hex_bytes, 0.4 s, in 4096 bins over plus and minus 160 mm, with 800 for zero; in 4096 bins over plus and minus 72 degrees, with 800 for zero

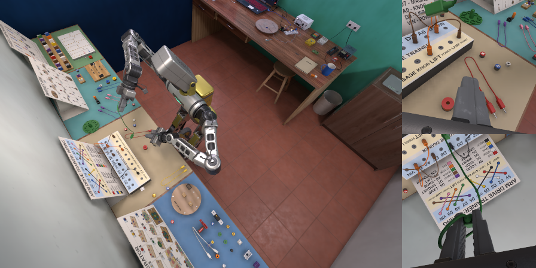R -353 812 559, -39 70 -60, 54 -35 -76, 11. L -260 1074 539, -82 50 28, 33 0 94, 0. Base. Camera 1245, 7 88 47, 100 -8 0

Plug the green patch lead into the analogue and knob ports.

800800800800800800FFF800800800800800800FFF800800800
